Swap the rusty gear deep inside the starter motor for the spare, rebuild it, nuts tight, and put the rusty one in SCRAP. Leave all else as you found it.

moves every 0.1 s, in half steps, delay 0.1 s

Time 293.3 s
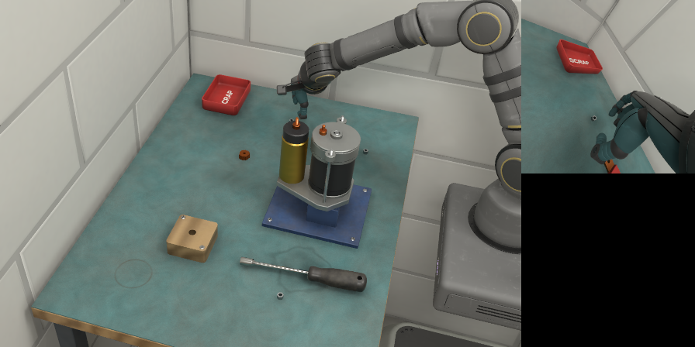C541 R533710548501600500483500599021t513516591i514563591m505536562e603625495

R493552529
hold
R499512504500498500500
hold
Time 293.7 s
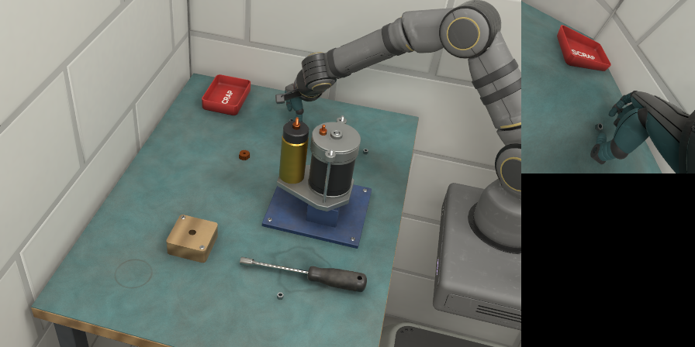C541 R531720555500600500478500597021t513516591i514563591m505536562e600631501

hold
hold
R500514500500498500500t501502500i500498500
R500528500499496502500t501504500i500495500
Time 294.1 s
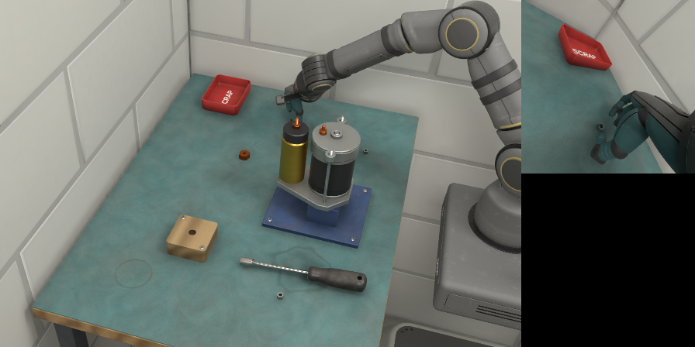C541 R531720555500600500477500597021t513516591i514563591m505536562e599631501

R500528500
R502518501500498500500t500504500i500495501
R500506500i500495501
Rt500502500i500495500
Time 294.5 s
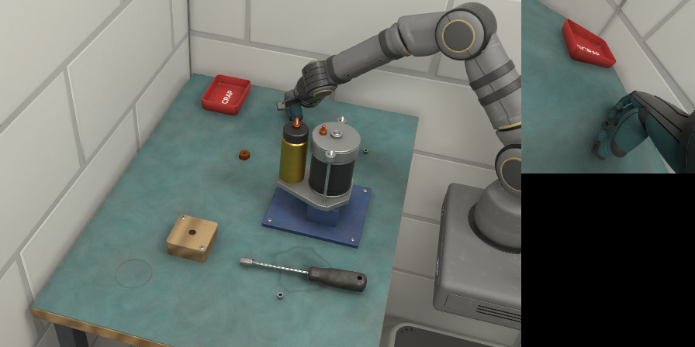C541 R532724555500600500475500597014t514520591i514557592m505536562e598632501

Rt501502500i501495500
Rt501503500i501495500
Rt501503500i501495500
Rt500504500i500495500
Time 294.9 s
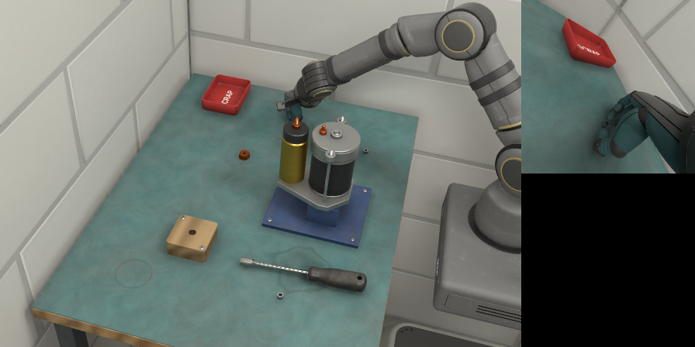C541 R532724555500600500476500597008t515523591i515552592m505536562e598632501

Rt500504500i500495500
Rt500504500i501495500
Rt500503500i501495500
Rt500499499i500499499
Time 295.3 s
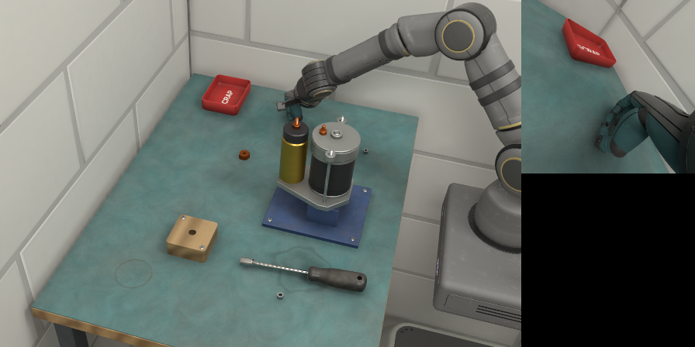C541 R532724555500600500475500597002t515526591i516546592m505536562e598632501

Rt500502498i500498498m500500499
Rt501505497i501496497m500500497
hold
Rt501506498i501494498m500500497
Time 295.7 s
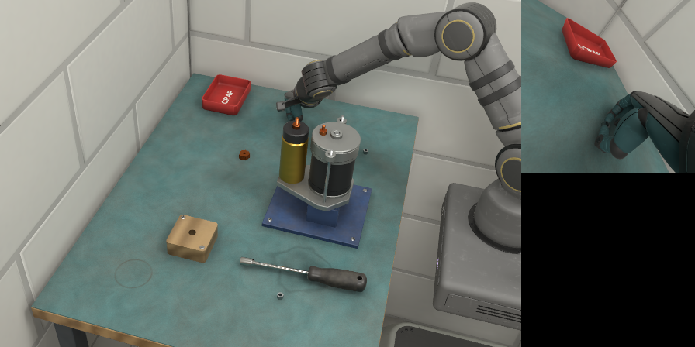C541 R532724555500600500475500597001t515527590i516546591m505536560e598632501

Rm500500497
Rt500506498i500494497
Ri501494497m500500497
hold
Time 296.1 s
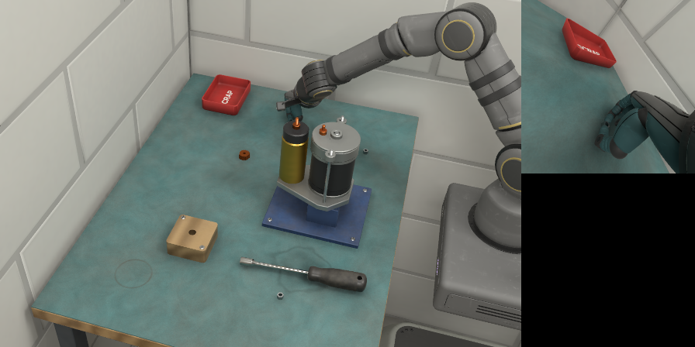C541 R532724555500600500475500597001t515527590i516545592m505536557e598632501

hold
R500476500m500500498
R502450494
R507422477500496500500
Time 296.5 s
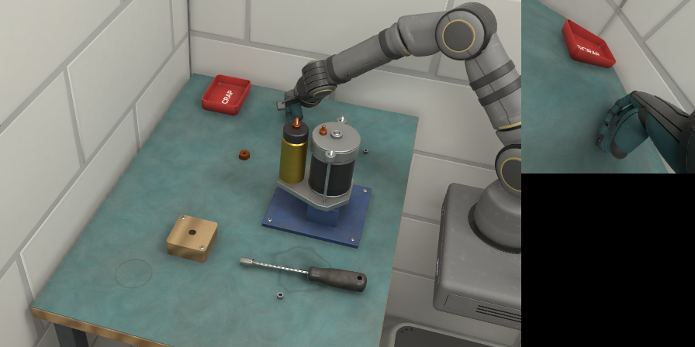C541 R532723555500600500476500597001t515527590i517545592m505536555e598632501

R515408454500492500500t501507497i500494496m500501499
R522402429502488501500e559436445
R527402412502486501500
R529404400502484501500
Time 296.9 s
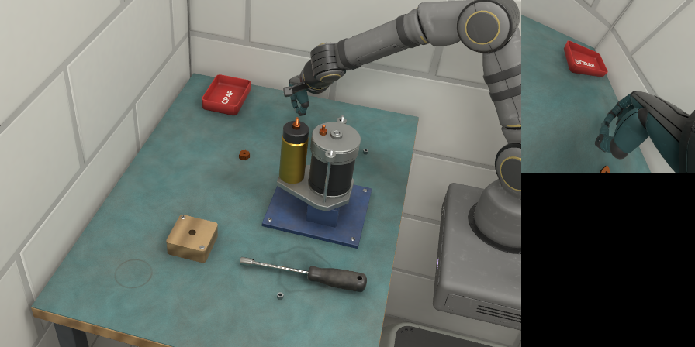C541 R534709547500600501471499596002t515527590i516545592m505537553e605625496

R531406396502482501500
R531408394500482500500
R531408394500482500500
R531408396500484500500
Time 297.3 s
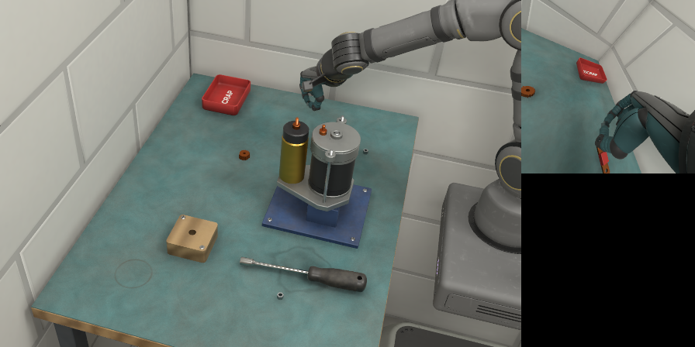C541 R538694532499600502463498593002t515527590i516545592m505537553e616615483

R531406396500484500500
R531408394500482500500
R531408394500482500500
R531416394500482500500
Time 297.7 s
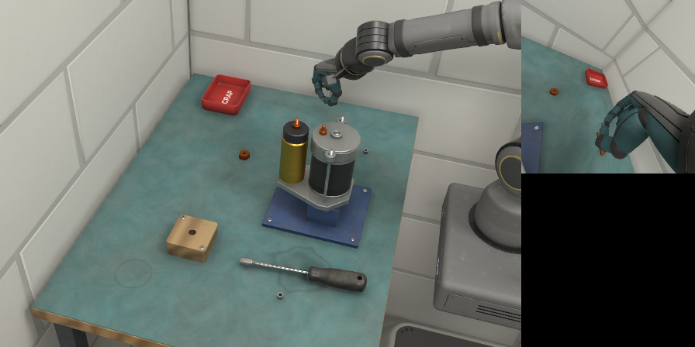C541 R543680515498600503455497589002t515527590i516545592m505537553e627611466

R531426396500482500500
R526452409500484500500
R520482429500488500500
R512514456
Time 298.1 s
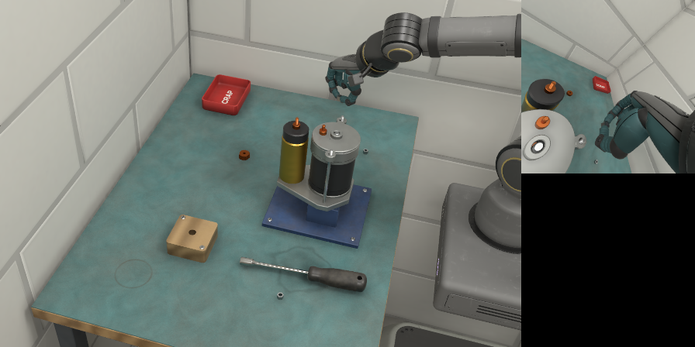C541 R548669500497600503447496585002t515527590i516545592m505537553e638613453

R507534477
R502532490
hold
hold
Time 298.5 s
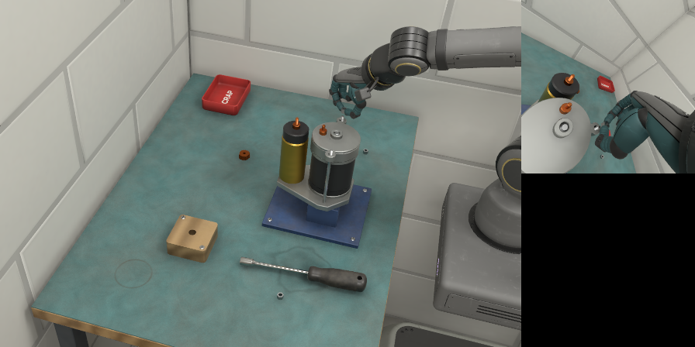C541 R549673495498600503445496583002t515527590i516545592m505537553e641614450

hold
Rt502506498m500501499
hold
hold
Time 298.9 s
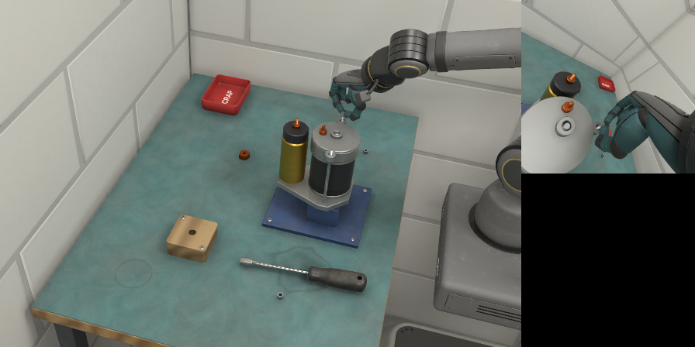C541 R549674495498600503445496583002t515527590i516545592m505538553e641614450

hold
R499500504
R497502503
hold
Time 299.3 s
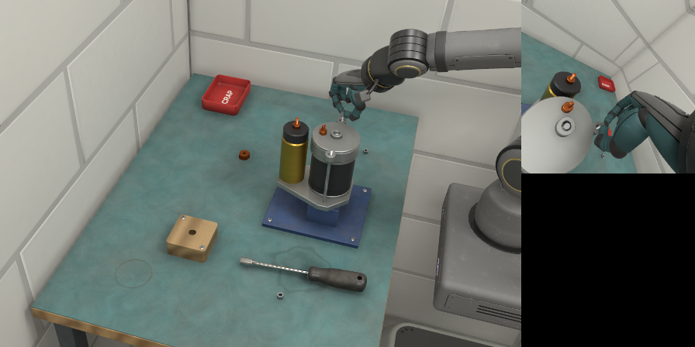C541 R549674495498600503445496583002t516527591i516545592m505538552e641614450

hold
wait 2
R499500502501500498500
R499502504503500493500
R499504504504500491500
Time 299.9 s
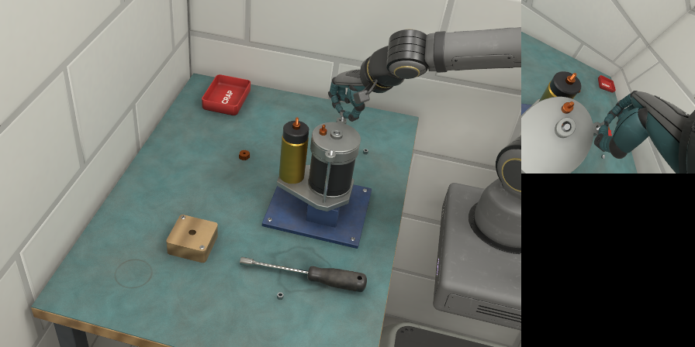C541 R549674495498600503445496583002t516527591i516545592m505538552e640614451

R499508504
R499512502
R499514502
R499512502
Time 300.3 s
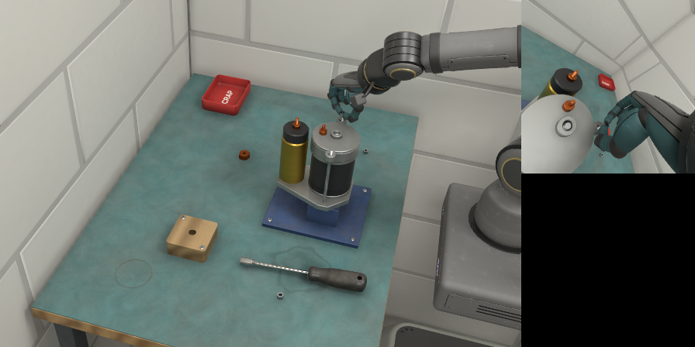C541 R549675496502600505445497583002t516527590i516545591m505538552e639614452

R499508502
hold
R499500502
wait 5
Rt500503499i501497499
Rt500499500i500499500
Ri500501500
Rt500498500i499502500
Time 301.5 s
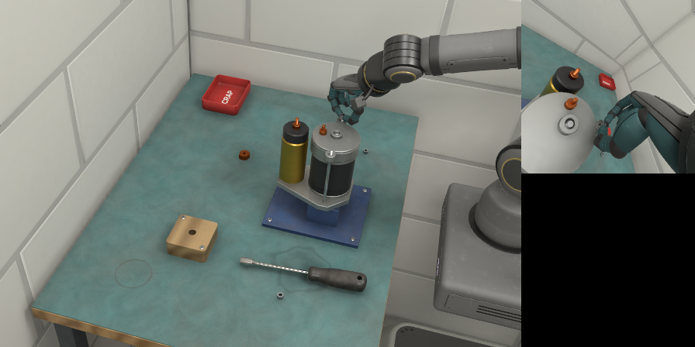C541 R549676496502600505445497583004t516525591i516545592m505538552e639614452

Rt500498500i500503500
Rt500497500i500503500
Rt499492501i499511500m500499504
Rt498489500i498515500m500499505
Rt498493500
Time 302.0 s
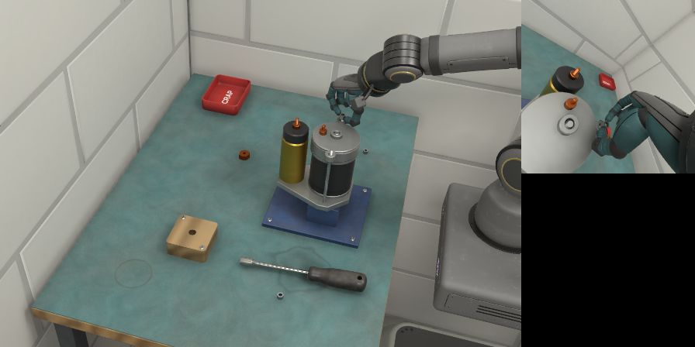C541 R549676496502600505445497583013t516520591i515552592m505538554e639614452

Rt499498499m500500505
Rm500500505
hold
Rt499501500m500499503
